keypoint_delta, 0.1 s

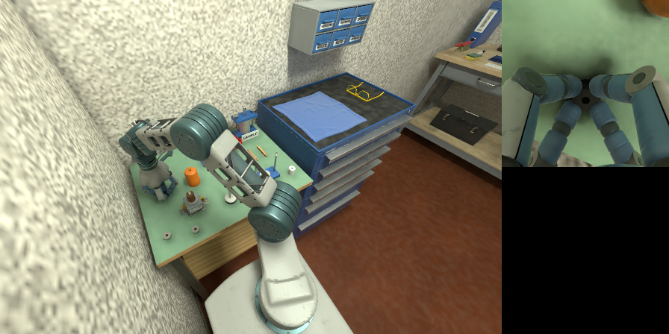R -344 664 464, 0 100 0, 34 0 -94, 19, tips 0 -18 158, 19 0 157, 0 20 157, -19 0 158. Base. Camera 1532, 0 74 67, 100 0 0

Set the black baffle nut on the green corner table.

R500500500498500504502500496t500497500i503500500m500503500r497500500
